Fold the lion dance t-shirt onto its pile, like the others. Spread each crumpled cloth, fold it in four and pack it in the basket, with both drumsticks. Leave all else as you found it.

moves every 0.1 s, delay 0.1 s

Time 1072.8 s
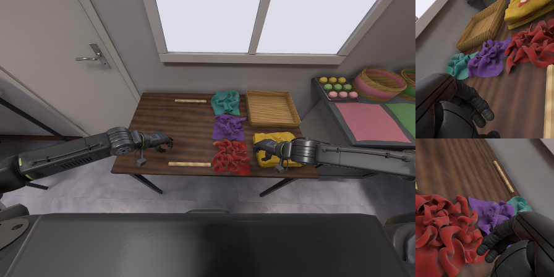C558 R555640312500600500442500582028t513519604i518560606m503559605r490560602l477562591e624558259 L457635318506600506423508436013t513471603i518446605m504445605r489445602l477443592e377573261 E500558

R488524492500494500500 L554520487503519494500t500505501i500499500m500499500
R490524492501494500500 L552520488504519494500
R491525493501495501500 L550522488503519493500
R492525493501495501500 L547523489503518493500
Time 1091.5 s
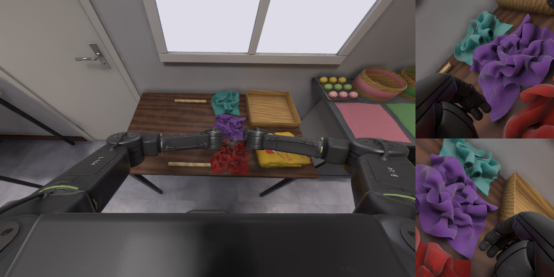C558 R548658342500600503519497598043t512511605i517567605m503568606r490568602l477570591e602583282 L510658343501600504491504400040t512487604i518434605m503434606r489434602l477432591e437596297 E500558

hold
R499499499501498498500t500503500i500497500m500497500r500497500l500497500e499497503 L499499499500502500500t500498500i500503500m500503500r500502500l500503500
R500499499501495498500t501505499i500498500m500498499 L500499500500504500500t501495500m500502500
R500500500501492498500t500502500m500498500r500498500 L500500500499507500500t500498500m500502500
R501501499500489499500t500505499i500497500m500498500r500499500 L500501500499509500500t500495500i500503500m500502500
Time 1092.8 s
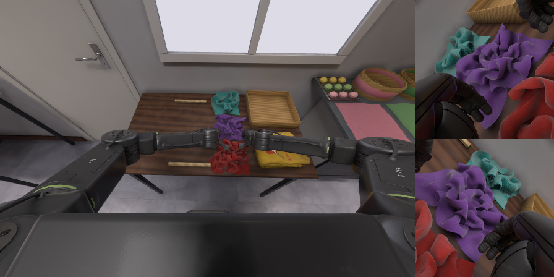C558 R548661342501600503491497600037t513514604i517564605m503564605r490565602l477567591e605580281 L511661343501600503467503406035t513485604i518437606m503437606r489436602l476435591e434595297 E500558

R500518499500491500500 L501518500500506500500e506502499
R500523499500493500500 L500522500500505500500e507504498
R500525499501495500500 L500524500500504500500
R500524499501496500500 L499523500
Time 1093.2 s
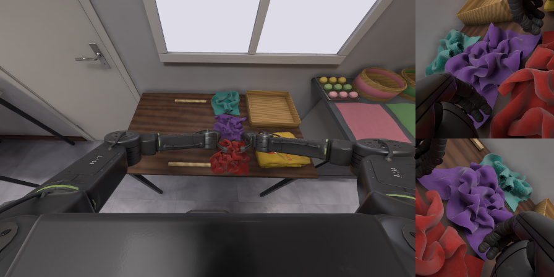C558 R549667342501600503482497598037t513514604i517564605m503564605r490565602l477567591e604582281 L512667344501600503461503408035t513485604i518437606m503437606r489436602l476435591e435595297 E500558

R499517499 L500516499
R499509499500498500500
hold
hold
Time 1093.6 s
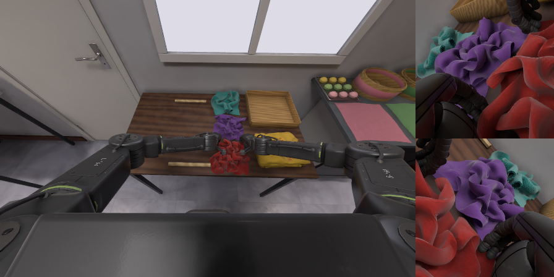C558 R549672342500600504479496598037t513514604i517564605m503564605r490565602l477567591e603585280 L512672344501600503459503409035t513485604i518437606m503437606r489436602l476435591e437597296 E500558

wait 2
R500501499
hold
R499502499
R499502499
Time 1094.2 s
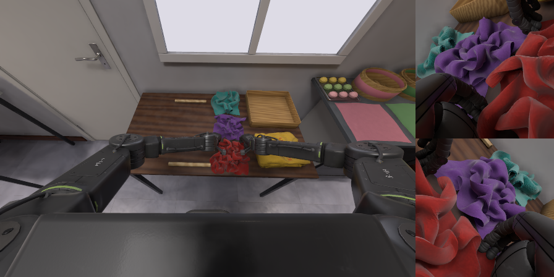C558 R549672342500600504479497598037t513514604i517564605m503564605r490565602l477567591e602585281 L512672344501600503459503409035t513485604i518437606m503437606r489436602l476435591e437598296 E500558

R499502499
R499502499
R499502499
R499503499
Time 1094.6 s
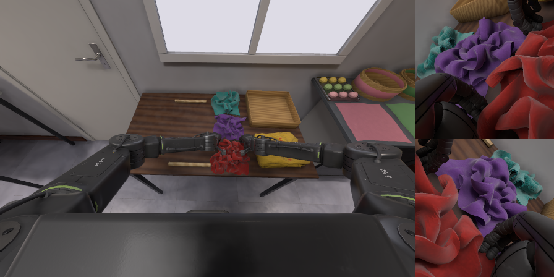C558 R549673342500600504479497598038t513514604i517564605m503564605r490565602l477567591e602586281 L512672344501600503459503409035t513485604i518437606m503437606r489436602l476435591e437598296 E500558

L499500499
R500502499
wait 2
Rt501502500i500497500m500498500r500497500l500496500
Rt500504500i500495500m500495500r500495500l500494500
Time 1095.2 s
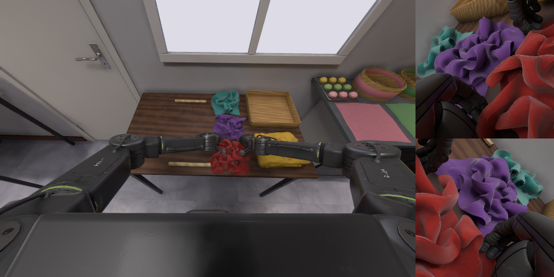C558 R549673343500600503479497598038t512514604i517564605m503564605r490565602l477567591e602586281 L512672344501600503459503409035t513485604i518437606m503437606r489436602l476435591e437598296 E500558

Rr500495500l500494500
Rt500504500i500495500m500495500r500495500l500495500
Rt500504500i500495500m500495500r500495500l500495500
Rt501504500i500495500m500495500r500495500l500495500
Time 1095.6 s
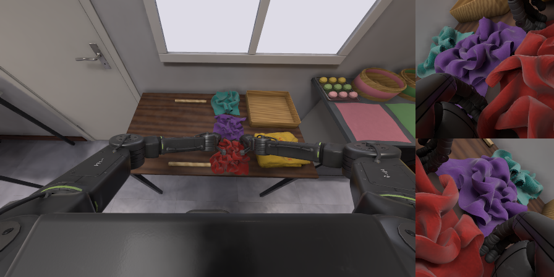C558 R549673343500600503479497598031t512516604i517559605m503559605r490560602l477560591e602586281 L512672344501600503459503409035t513485604i518437606m503437606r489436602l476435591e437598296 E500558

Rt501505500i500495500m500495500r500494500l500495500
Ri500495500m500495500r500495500l500495500
Rt500505500i500495500m500495500r500494500l500495500
Rt500505500i500495500m500495500r500494500l500496500
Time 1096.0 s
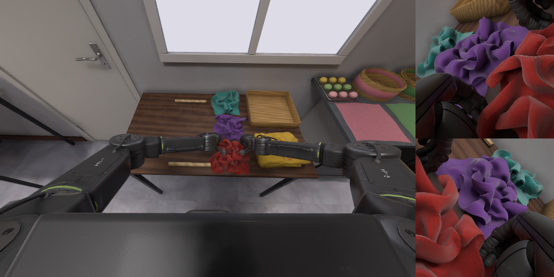C558 R549673343501600503479497598021t512518604i517552605m504552605r490552602l477553592e602586281 L512672344501600503459503409035t513485604i518437606m503437606r489436602l476435591e437598296 E500558

Rt500506500i500495500m500495500r500494500l500496500
Rt501506500i500494500m500495500r500494500l500496500
Rt501506500i500494500m500495500r500494500l500495500
Rt501506500i500494499m500495500r500494500l500495500
